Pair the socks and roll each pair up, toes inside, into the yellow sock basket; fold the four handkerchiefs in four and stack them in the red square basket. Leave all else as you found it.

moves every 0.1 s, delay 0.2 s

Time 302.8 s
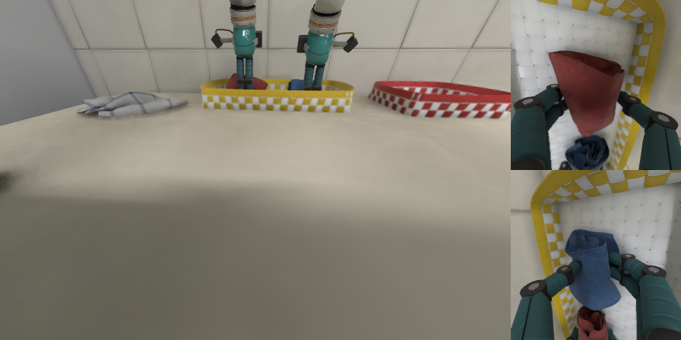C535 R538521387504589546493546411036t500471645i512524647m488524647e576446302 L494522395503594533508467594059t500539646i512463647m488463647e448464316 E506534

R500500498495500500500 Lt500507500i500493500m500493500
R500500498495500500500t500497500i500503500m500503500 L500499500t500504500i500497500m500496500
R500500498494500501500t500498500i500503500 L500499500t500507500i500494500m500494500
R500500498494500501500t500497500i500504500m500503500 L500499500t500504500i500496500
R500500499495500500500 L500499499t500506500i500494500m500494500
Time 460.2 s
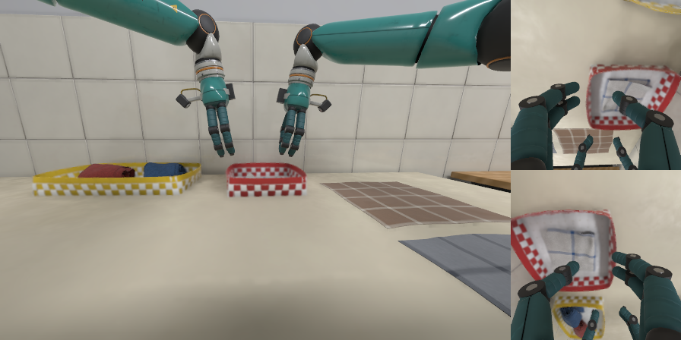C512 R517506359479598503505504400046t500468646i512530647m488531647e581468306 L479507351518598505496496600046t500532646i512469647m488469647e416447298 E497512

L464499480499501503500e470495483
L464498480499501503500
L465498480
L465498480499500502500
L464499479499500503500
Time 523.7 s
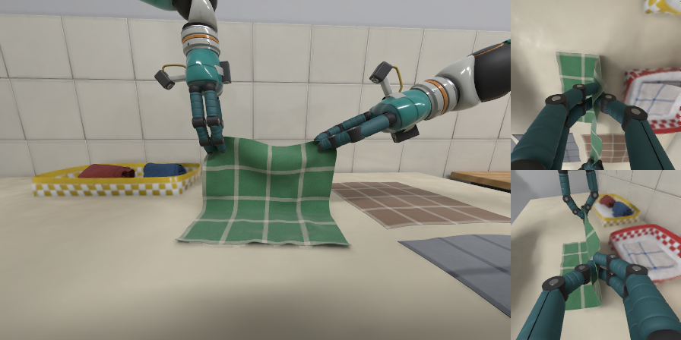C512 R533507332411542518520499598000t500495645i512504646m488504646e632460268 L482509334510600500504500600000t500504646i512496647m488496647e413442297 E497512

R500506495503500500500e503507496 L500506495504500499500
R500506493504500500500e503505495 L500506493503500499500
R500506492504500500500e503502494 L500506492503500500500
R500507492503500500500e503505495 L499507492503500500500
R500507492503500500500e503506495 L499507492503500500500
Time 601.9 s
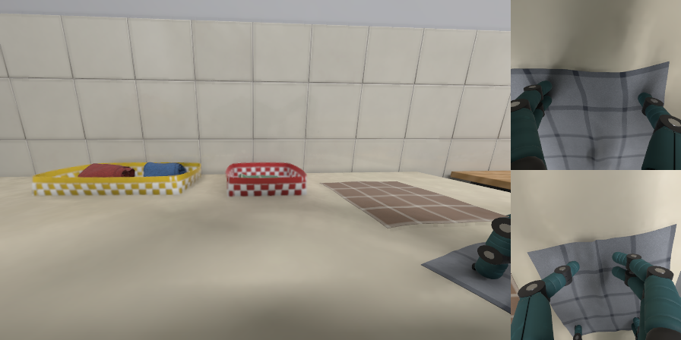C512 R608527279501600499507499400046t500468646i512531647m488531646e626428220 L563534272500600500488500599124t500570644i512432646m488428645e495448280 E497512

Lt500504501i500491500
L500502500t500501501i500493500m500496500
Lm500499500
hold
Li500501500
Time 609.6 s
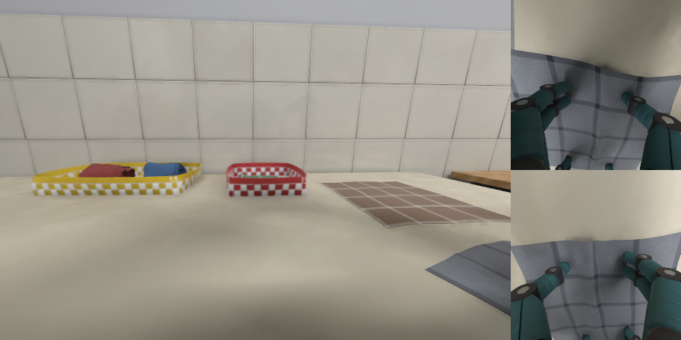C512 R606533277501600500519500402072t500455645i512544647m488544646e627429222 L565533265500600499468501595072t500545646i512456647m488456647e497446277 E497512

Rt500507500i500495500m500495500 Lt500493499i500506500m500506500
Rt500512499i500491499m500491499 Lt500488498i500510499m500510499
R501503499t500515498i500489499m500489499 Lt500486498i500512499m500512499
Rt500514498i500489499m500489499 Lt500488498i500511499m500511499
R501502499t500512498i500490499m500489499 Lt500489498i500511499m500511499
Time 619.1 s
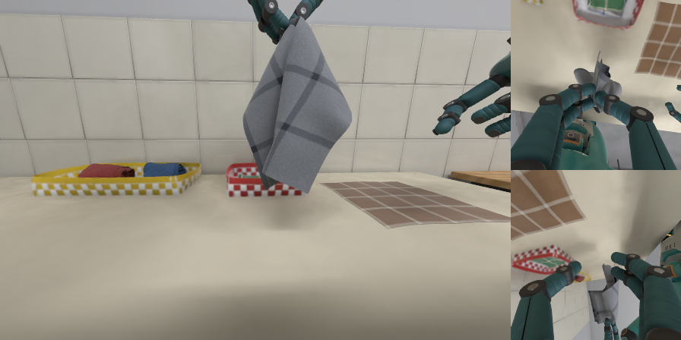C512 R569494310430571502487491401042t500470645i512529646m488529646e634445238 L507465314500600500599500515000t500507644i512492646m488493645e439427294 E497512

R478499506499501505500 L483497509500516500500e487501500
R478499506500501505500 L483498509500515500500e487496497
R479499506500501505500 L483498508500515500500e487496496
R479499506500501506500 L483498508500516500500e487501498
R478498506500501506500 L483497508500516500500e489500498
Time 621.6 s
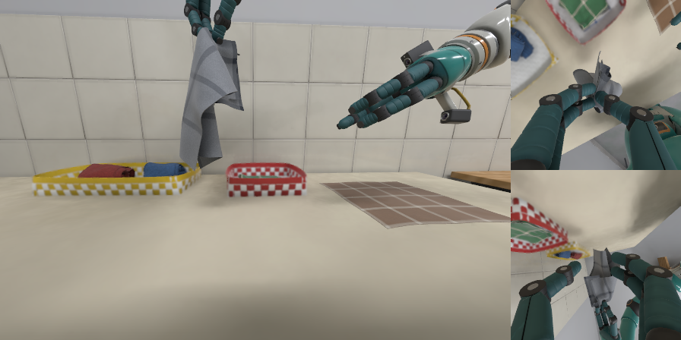C512 R537492318413550503488485402042t500470645i512529646m488529646e631450257 L482461327500600500580500440000t500507644i512492646m488493645e421426291 E497512

hold
hold
hold
hold
hold
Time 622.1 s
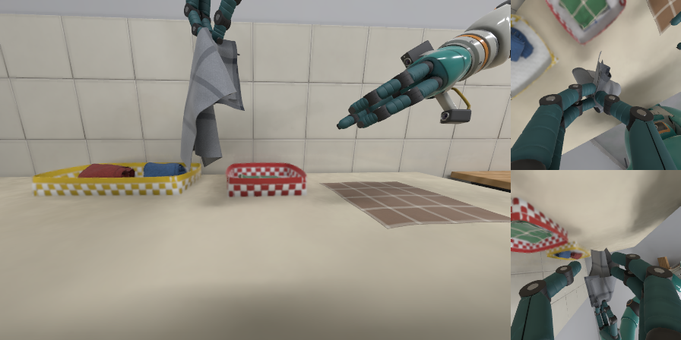C512 R537492318413550503488485402042t500470645i512529646m488529646e631450257 L482461327500600500580500440000t500507644i512492646m488493645e421426291 E497512

hold
hold
hold
hold
hold
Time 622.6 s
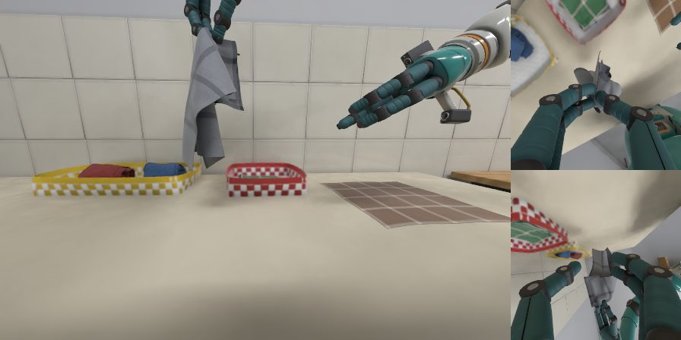C512 R537492318413550503488485402042t500470645i512529646m488529646e631450257 L482461327500600500580500440000t500507644i512492646m488493645e421426291 E497512

hold
hold
hold
hold
hold
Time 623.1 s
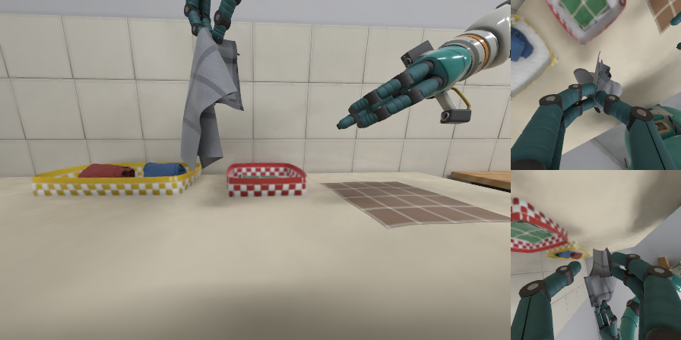C512 R537492318413550503488485402042t500470645i512529646m488529646e631450257 L482461327500600500580500440000t500507644i512492646m488493645e421426291 E497512

hold
hold
hold
hold
hold
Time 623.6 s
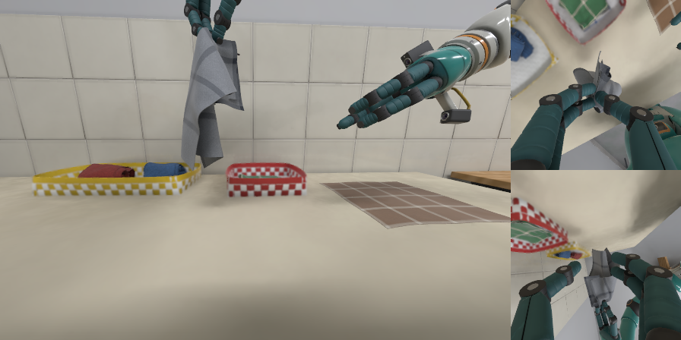C512 R537492318413550503488485402042t500470645i512529646m488529646e631450257 L482461327500600500580500440000t500507644i512492646m488493645e421426291 E497512

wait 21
R497499500500501502500i500499500 L501500499500503500500
R494498500501501503500i500501500 L501500498500506500500
R492497499502501504500t500503500i500498500m500497500 L502501497500507500500
R491497499503501505500t500501500m500498500 L502501497500508500500
R490497500503501505500t500504500i500497500m500497500e501506501 L502500497500509500500
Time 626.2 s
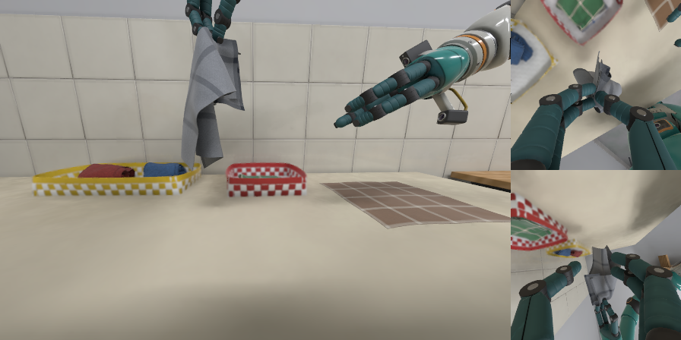C512 R535491318412547504488486402042t500470645i512529646m488529646e631450257 L482461326500600500576500436000t500507644i512492646m488493645e421426291 E497512

R490497499502501505500t500500501i500499500m500499500e502512501 L501500497500509500500
R490497499502501505500t500503500i500498500m500498500e503516501 L502500497500509500500
R489496499503501506500t500499500i500500501m500501500e503517501 L502500497500510500500
R488495499504501507500i500499500m500500501e503517501 L503500496500512500500e501498499
R487495499504502508500t500499500m500501500e502516501 L503502496499512500500e500494496
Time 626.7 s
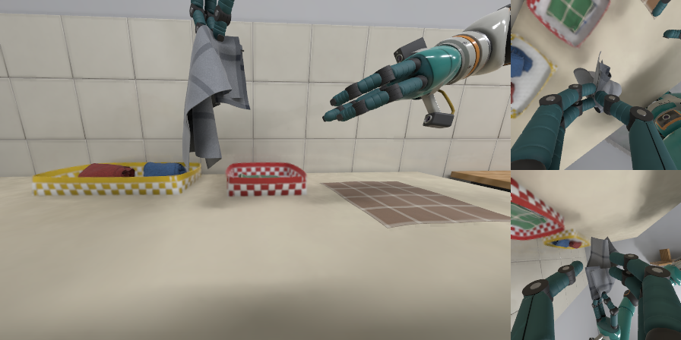C512 R530489318408539508487489401036t500473646i512527646m488526646e631455257 L483461325500600500565500424000t500507644i512492646m488493645e421426291 E497512

R487495499504502507500t500501500i500499500m500499500e501516502 L503500495500512500500e500493496
R487495499504502507500e501516503 L502500495500512500500e500497498
R486496499503501507500t500502500i500499500m500498500e500517505 L502501496500513500500
R486495499503501507500t500506499i500496499m500495499e499517505 L503501496500512500500
R487495499503501507500t500502500i500498500m500498500e499519504 L503500496500512500500
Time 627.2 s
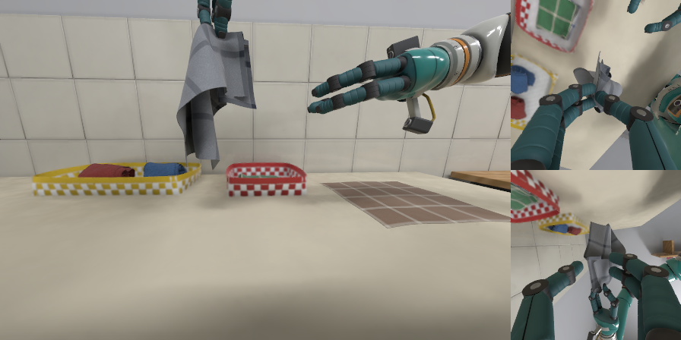C512 R523486318404526513485494401035t500473645i512526647m488526647e632463258 L484462322500600500546500411000t500507644i512492646m488493645e421424290 E497512

R488496499503502506500t500499500i500499500e498520504 L502500496500511500500
R489496500503502506500t500499500e498517504 L502500496500510500500
R490499499503501506500t500499500e498518504 L501504497499509500500
R491496499503501505500t500502500i500499500m500499500e497516504 L502499497500509500500
R492497499502501504500t500506499i500496499m500496499e498514503 L502499497500507500500
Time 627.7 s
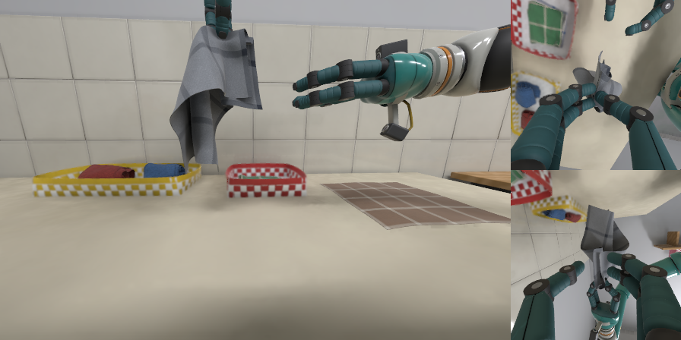C512 R519489322402514516484498401031t500475645i512524646m488524647e634478265 L488468325500600500527500404000t500507644i512492646m488493645e424430295 E497512

R494498500501501503500t500501500i500499500m500498500e497512503 L502500498500505500500
R497499500t500499500m500501500
Rm500502501 L500500500
hold
hold
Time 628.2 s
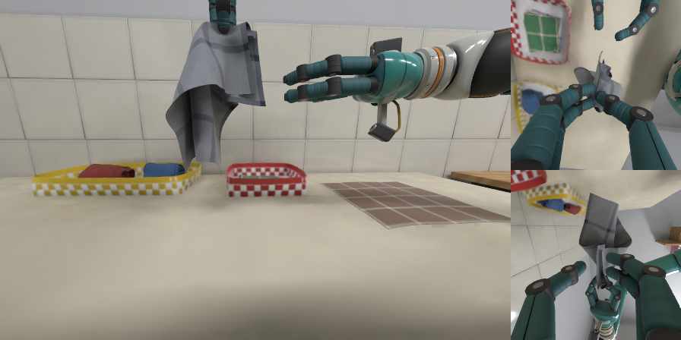C512 R513483317402508518482500402028t500477645i512522646m488522646e631480262 L487462319500600500517500402000t500507644i512492646m488493645e422425291 E497512

hold
hold
hold
hold
hold
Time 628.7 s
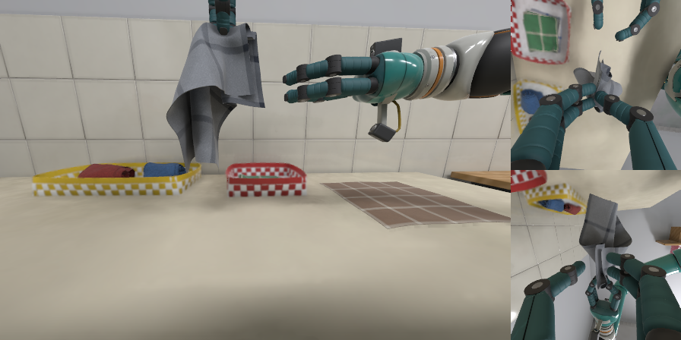C512 R513483317402508518482500402030t500476645i512522646m488523647e631480262 L486462319500600500517500402000t500507644i512492646m488493645e422426291 E497512

hold
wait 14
R496500501
R492500502500499500500m500498499
R490500502m500499499
R490500502500499500500m500499500e495506509
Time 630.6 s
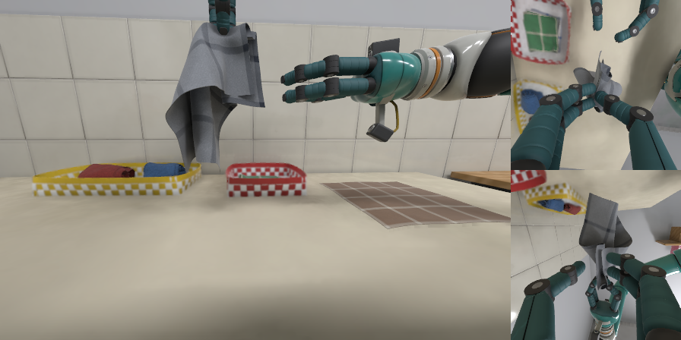C512 R512483317402508517482500402030t500476645i512522646m488523647e630480263 L486462319500600500518500402000t500507644i512492646m488493645e422426291 E497512

R490500502e494508509
R491500502500499500500e494506509
R492500502t500503499i500498499m500497499e496504507
R492501501t500499500i500501500m500499499e495503507
R492500501t500503499i500498500m500496499e495503507
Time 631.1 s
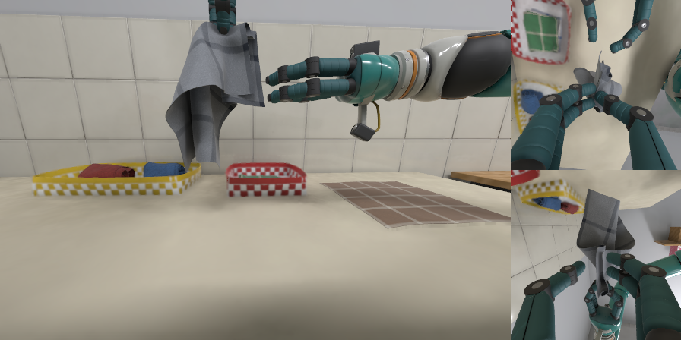C512 R507483318402508515484500401029t500476645i512522646m488522647e627482268 L486462319500600500518500402000t500507644i512492646m488493645e422425291 E497512

R492500501t500500501i500500501m500500501e495503507
R492501501t500502500i500498500m500498500e496503506
R492500501t500507499i500495499m500495499e496501506
R492500501t500500501i500500501m500501500e496502506
R492500501t500498501i500501501e496502506
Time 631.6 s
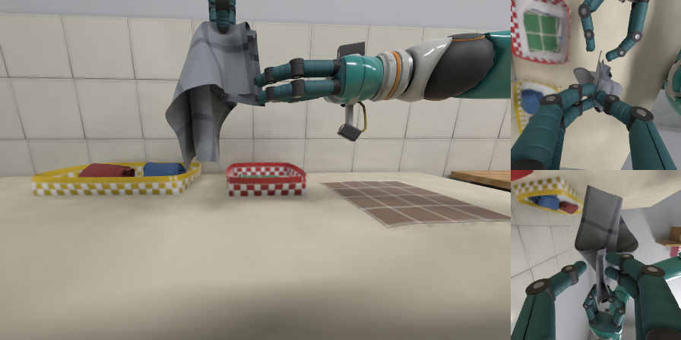C512 R503483319402508515484500401025t500478645i512521646m488520646e625484271 L486462319500600500518500402000t500507644i512492646m488493645e422425291 E497512

Re497501504
Ri500501500
hold
Rt500505500i500495500m500496500
hold
Rt500505500i500494500m500495500
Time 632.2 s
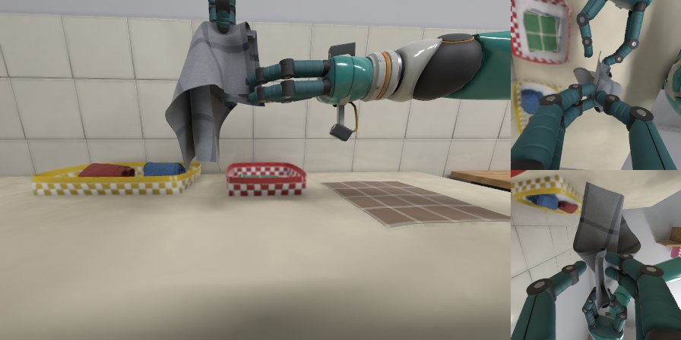C512 R500483319402508515484500401026t500478646i512521647m488521646e623485274 L486462319500600500518500402000t500507644i512492646m488493645e422425291 E497512

Rt500505500i500494500m500495500
Rt500505500i500494500m500495500
Rt500505500i500494500m500495500
Rt500505500i500494500m500495500
Rt500505500i500494500m500495500
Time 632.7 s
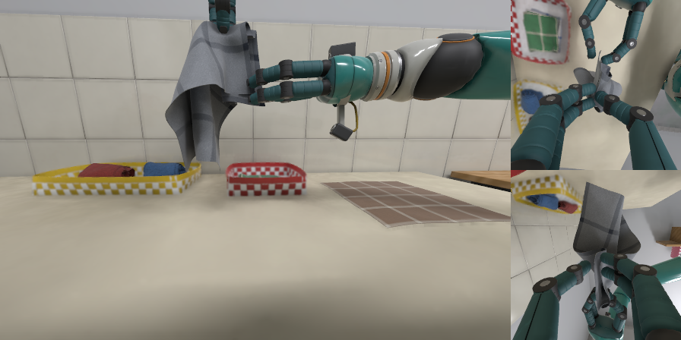C512 R500483319402508515484500401011t500485646i512513647m488514646e623485274 L486462319500600500518500402000t500507644i512492646m488493645e422425291 E497512

Rt500505500i500494500m500495500
Rt500505500i500494499m500495500
Rt500505500i500494499m500495500
Rt500506499i500494499m500494499
Rt500503499m500494499
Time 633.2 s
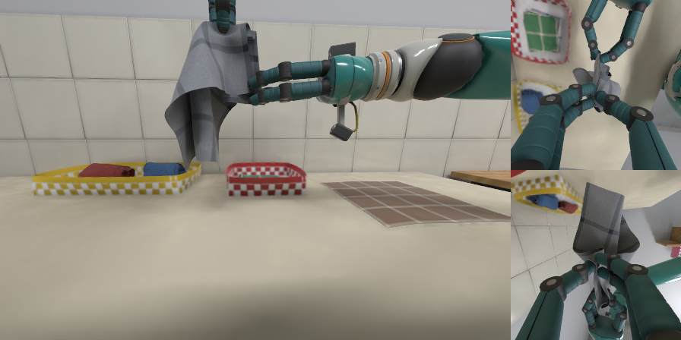C512 R500483319402508515484500401000t500492646i512506647m488508647e623485274 L486462319500600500518500402000t500507644i512492646m488493645e422425291 E497512

Rt500504498i500496498m500497499
Rt500510496i500492496m500494497
Rt500515493i500489494m500490495
Rt500517492i500487494m500488495
Rm500488495
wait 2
R500495500 L500495500
R500490500500500499500e499494502 L500489500
R500485500e500492502 L500485500
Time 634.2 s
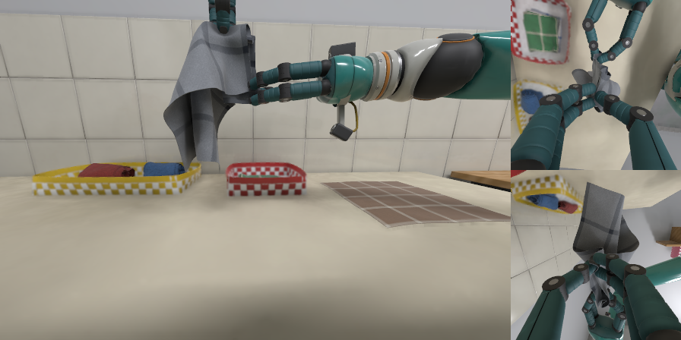C512 R500482319402508515484500401000t500493647i512504648m488505647e623485274 L486462319500600500518500402000t500507644i512492646m488493645e422425291 E497512

R501483500500500499500e500489502 L500483500
R501481500500500499500 L500481500
R501480500500500499500 L501480499
R500481500500500499500 L500481499
R500482500500500499500 L500482500
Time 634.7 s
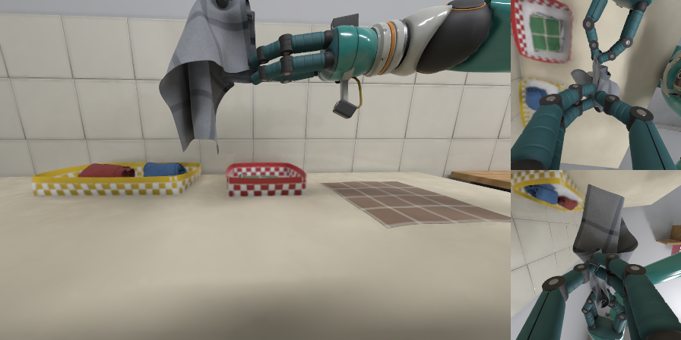C512 R500474319402510515485500401000t500493647i512504647m488505647e623480275 L486453319500600500518500402000t500507644i512492646m488493645e424422290 E497512

R501484501 L500485500
R501487501500500499500 L500487500
R500492500 L500492500t500497498i500502498m500502498
R500497500500500499500 L499496500500499500500t500503500i500498500m500498500
R502495500499501495500 L493498500500494499500t500516502i500486501m500486501
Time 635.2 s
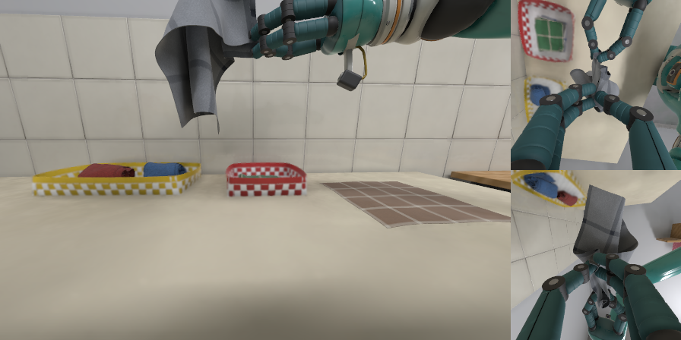C512 R501466319402512515485501401000t500493647i512504647m488505647e623473276 L486445319500600500518500402000t500507644i512492646m488493645e427419288 E497512

R505491499498501490500 L487498500499488498500t500509502i500493501m500493501
R506488499498501488500e501465497 L484498500499486497500t500514502i500488501m500487501
R506488500497501487500e497469499 L484499500499485497500t500504500i500496500m500496500
R507487500497501487500 L484499500499485497500t500509500i500491500m500491500
R507487500498501487500 L484499500498485497500t500503500i500496500m500496500
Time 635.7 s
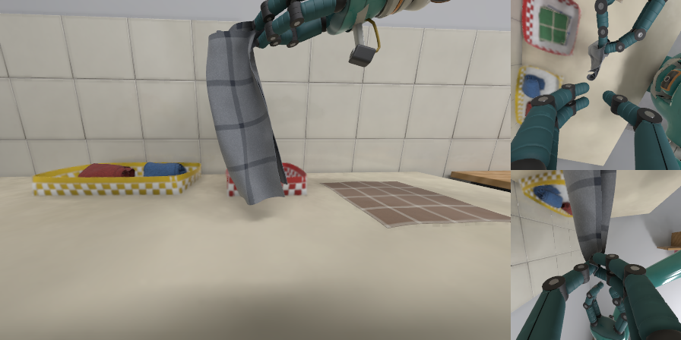C512 R503462319405526516483500401000t500493647i512504647m488505647e623463275 L481444319504600499534498406022t500520646i512481647m488481646e423419287 E497512

R506488499498501487500 L484499500498485497500t500506500i500494500m500493500
R506488499497502487500 L484498500499486497500
R506488499497502487500 L485499499499486497500t500505500i500496500m500496500
R506488500498501487500 L485499499499485497500t500504500i500496500m500497500
R505490500498501488500 L486501500499485497500m500497500e484499491
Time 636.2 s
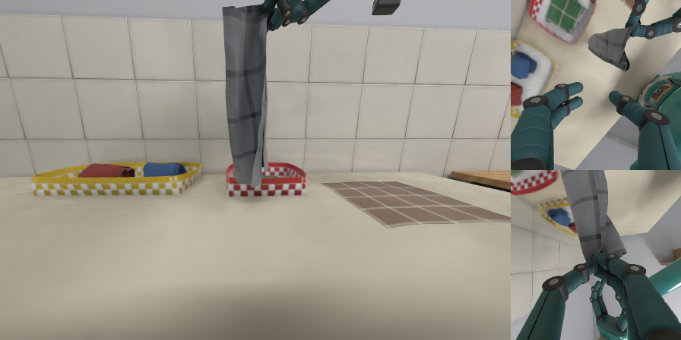C512 R507456318414549517480499402000t500493647i512504647m488505647e620452276 L473443319510600499558493419037t500528645i512474647m488473646e414419284 E497512

R504491499497501488500 L487502500499486497500
R503494499497502490500 L490503500498488497500
R501496500497504493500 L493505500496490497500
R501498500497505495500 L495505500496491498500
R501497499497504496500 L495505500496491498500
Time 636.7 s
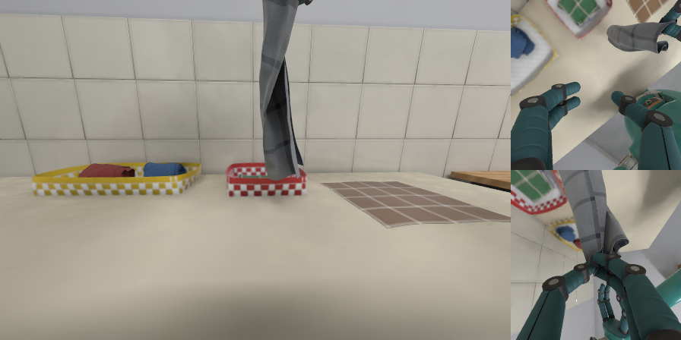C512 R509452318427566516478499403000t500493647i512504647m488505647e615445281 L466444319516599499576487436044t500531645i512470647m488470646e405420280 E497512

R501498499497504496500 L496505500497492497500
R500499499497504496500 L496506500497492497500
R500499500498503497500 L497504500498495499500
hold
hold
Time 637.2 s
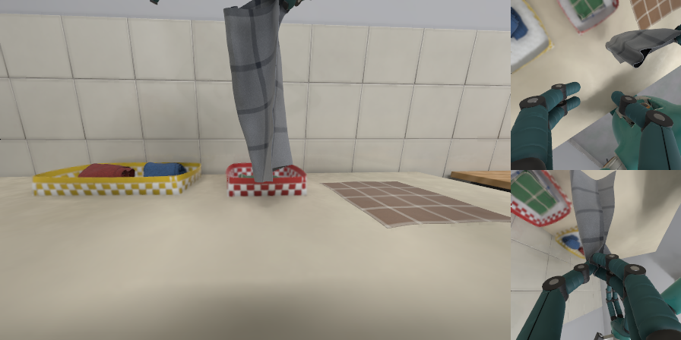C512 R510451318433572518470496405000t500493647i512504647m488505647e612442283 L464447319520598495584480449044t500531645i512470647m488470646e401422279 E497512

hold
hold
hold
hold
hold
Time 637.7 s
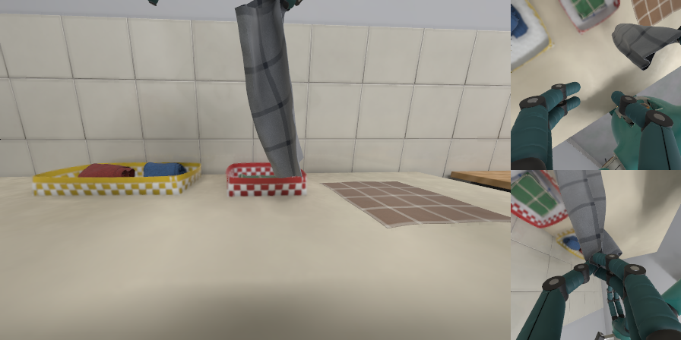C512 R510451318434573518469495405000t500493647i512504647m488504647e611441283 L464447319520598495584480450044t500531645i512470647m488470646e401423279 E497512

hold
hold
hold
hold
hold
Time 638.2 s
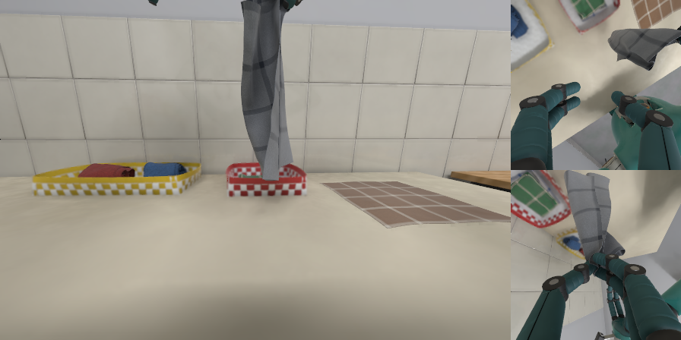C512 R510451318434573518469495405000t500493647i512504647m488504647e611441283 L464447319520598495584480450044t500531645i512470647m488470646e401423279 E497512

hold
hold
hold
hold
hold
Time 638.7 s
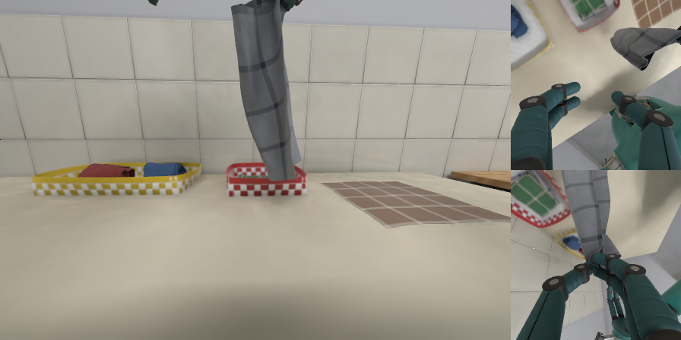C512 R510451318434573518469495405000t500493647i512504647m488504647e611441283 L464447319520598495584480450044t500531645i512470647m488470646e401423279 E497512

hold
hold
hold
hold
hold
